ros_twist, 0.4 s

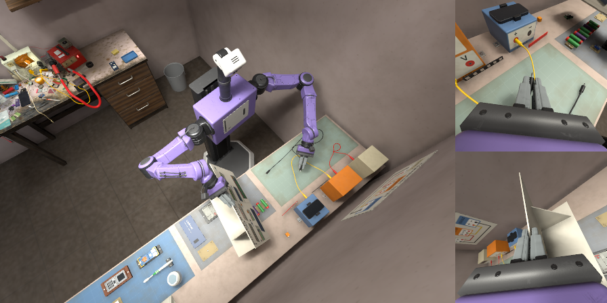R 485 -369 390, 81 9 -58, -27 -82 -50, 7. L 561 127 98, 42 -65 -64, -84 -54 -1, 10. Base. Camera 663 -489 1363, -35 26 -90, 68 73 -5

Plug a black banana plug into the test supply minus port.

right_twist: {linear: {x: 0.000, y: 0.000, z: 0.000}, angular: {x: 0.00, y: 0.00, z: 0.00}}
right_gripper: {position: 0.000}
left_twist: {linear: {x: 0.062, y: 0.224, z: 0.000}, angular: {x: -0.01, y: 0.00, z: 0.55}}
left_gripper: {position: 0.000}
cmd_vel: {linear: {x: 0.000, y: 0.000}, angular: {z: 0.000}}
